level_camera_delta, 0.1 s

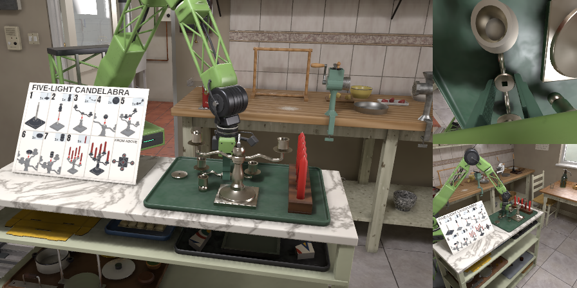R 36 500 1083, 0 100 0, -4 0 -100, 37. Base. Camera 511, 0 34 94, 100 -1 0

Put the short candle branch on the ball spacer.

R500492500500500500492 B500500500
